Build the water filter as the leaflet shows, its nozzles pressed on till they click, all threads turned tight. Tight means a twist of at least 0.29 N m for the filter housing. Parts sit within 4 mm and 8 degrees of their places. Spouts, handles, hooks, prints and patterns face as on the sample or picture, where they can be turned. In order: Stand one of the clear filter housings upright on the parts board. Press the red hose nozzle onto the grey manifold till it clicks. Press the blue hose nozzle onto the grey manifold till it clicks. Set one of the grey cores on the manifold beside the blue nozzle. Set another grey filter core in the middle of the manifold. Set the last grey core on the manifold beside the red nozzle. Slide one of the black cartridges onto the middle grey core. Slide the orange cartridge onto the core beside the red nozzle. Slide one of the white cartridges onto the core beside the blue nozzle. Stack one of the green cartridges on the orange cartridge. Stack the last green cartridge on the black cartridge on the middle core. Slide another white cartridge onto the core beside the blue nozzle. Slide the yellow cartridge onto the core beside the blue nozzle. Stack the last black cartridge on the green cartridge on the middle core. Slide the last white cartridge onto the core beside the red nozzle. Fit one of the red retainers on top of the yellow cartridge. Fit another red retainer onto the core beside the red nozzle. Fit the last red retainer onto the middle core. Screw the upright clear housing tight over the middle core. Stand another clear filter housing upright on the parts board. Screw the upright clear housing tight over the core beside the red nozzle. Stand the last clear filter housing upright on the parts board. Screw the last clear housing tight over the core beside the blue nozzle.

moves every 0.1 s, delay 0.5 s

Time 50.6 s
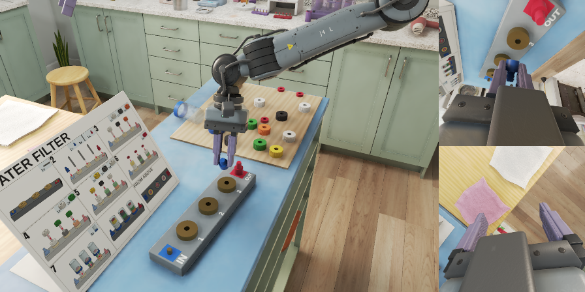C535 R378574534456588480457500591094e474565582 L495633413490590457597499477022e583546436

L472497453488505504500
L473500453488505504500
L476512458488505505500
L480525467489505505500
L488529482492504504500
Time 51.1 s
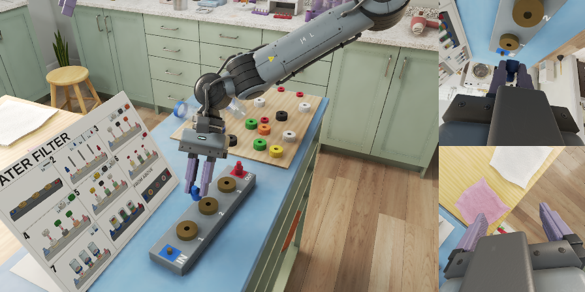C535 R378574534456588480457500590094e474565582 L482631388481578441595500469022e572542427

L494526494494503503500
L499517501
L500507503
hold
L501502501
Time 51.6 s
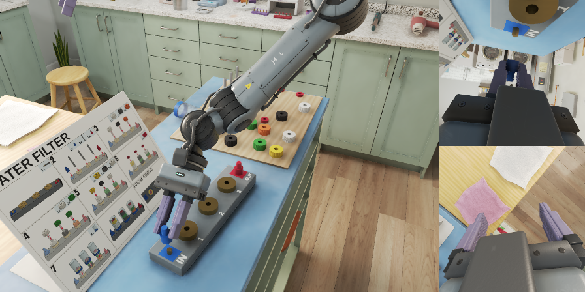C535 R378574534456588480457499591094e474565582 L469638365468561427592500460022e549545429

hold
hold
hold
L501501505
L502501509
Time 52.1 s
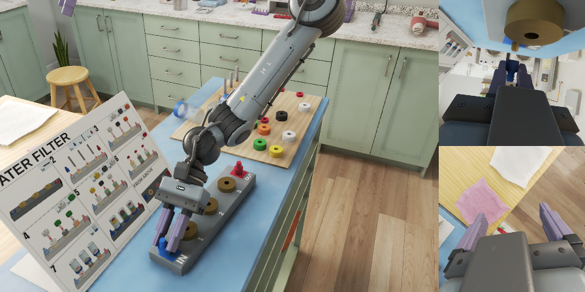C535 R378574534456588480457500590094e474565581 L469643365467558426591500459022e544547433

L504502510
L504502508
L502502504
L500503501
L500504500
L500506500
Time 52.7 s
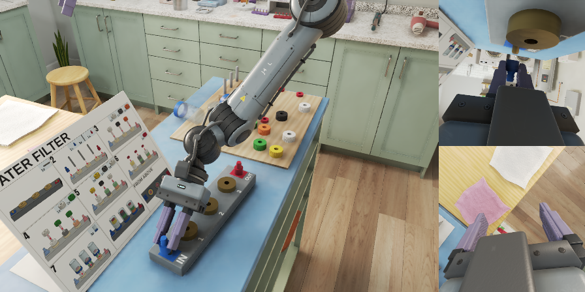C535 R378574534456588480457500590094e474565581 L469643367467559426591500459022e546548433

L500507500
L499506501
L500503500
hold
hold
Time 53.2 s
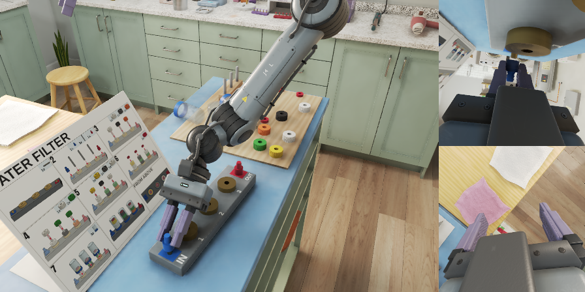C535 R378574534456588480457500590094e474565582 L470645369467559426591500459022e545549434

L501508502501501499500
L502515504502501499500
L503519505503500498500
L504522507504501497500
L505520508504501496500
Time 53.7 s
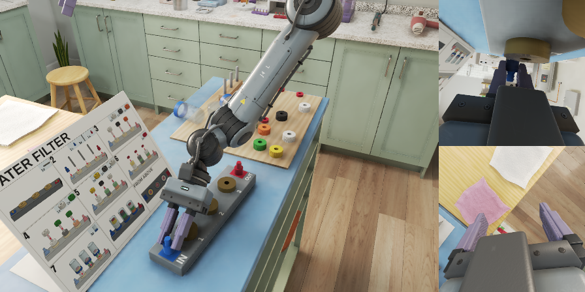C535 R378574534456588480457500590094e474565581 L470647369467558426591500459022e544549436

hold
hold
L502509504503501498500
L500500501501500500500
L499498500500500500500
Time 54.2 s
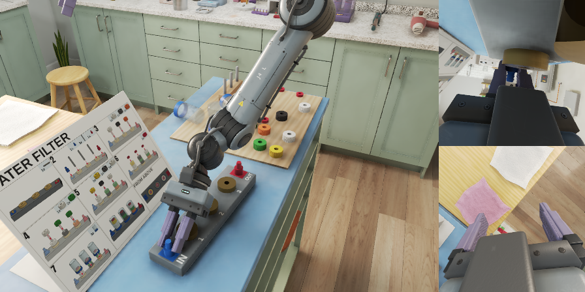C535 R378574533456588480457500590094e474565581 L470649369466558426591500459022e541550438

hold
hold
hold
L499498500500500500517
hold
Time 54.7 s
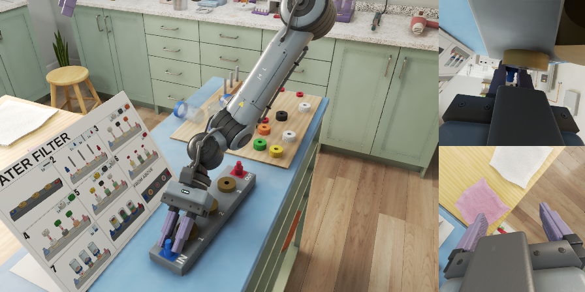C535 R378574534456588480457500591094e474565582 L470649369466558426591500459022e541550438

hold
hold
L502501500500500500500
hold
L500501500
hold
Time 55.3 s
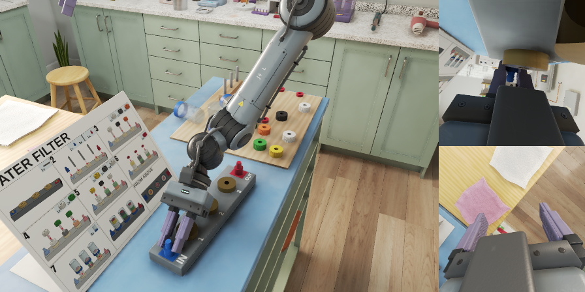C535 R378574534456588480457500590094e474565582 L470648369466558426591500459035e541550437

hold
L500489500
L501477503501499499500
L504471515504497498500
L506472532507496498500
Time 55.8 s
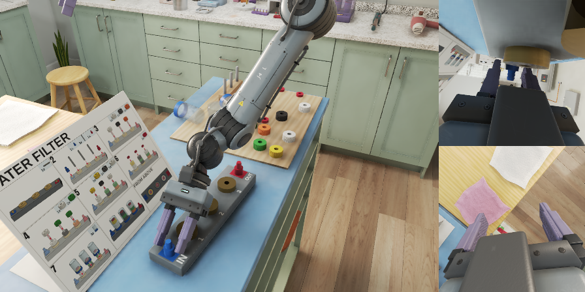C535 R378574534456588480457500590094e474565582 L470648369466558426591500459039e541550438

L508482546508495497500
L509493552507495497500
L508498555507495497500
L509499556508494497500
L509499555508494498500
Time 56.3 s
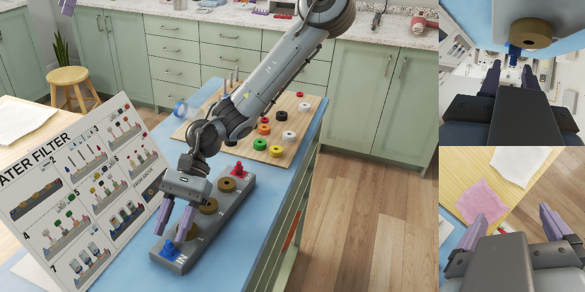C535 R378574534456588480457500590094e474565581 L471638374470561427592500462039e555546429

L509498554508495498500
L509498554507495498500
L509498555507495498500
L508498555508495498500
L508497554508494498493
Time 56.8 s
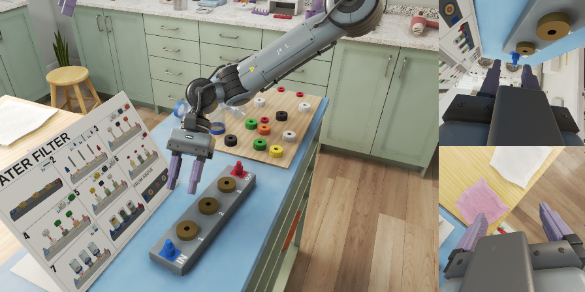C535 R378574534456588480457500590094e474565581 L476634403480573434596500471039e562548432

L509497554508494498500
L508498555508495498500
L509498555508495499500
L508497555508495499500
L509497555508495499500
